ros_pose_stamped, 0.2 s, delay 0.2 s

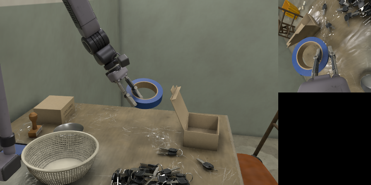R 393 -348 143, 4 -55 -83, -86 40 -31, 19. Camera -337 -509 437, 92 19 -35, 20 -98 0
pose: {position: {x: 0.3933, y: -0.3476, z: 0.1431}, orientation: {x: 0.482, y: -0.827, z: 0.260, w: 0.128}}
gripper: {position: 0.0189}

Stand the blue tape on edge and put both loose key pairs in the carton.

pose: {position: {x: 0.3949, y: -0.3492, z: 0.1719}, orientation: {x: 0.397, y: -0.881, z: 0.258, w: 0.024}}
gripper: {position: 0.0001}
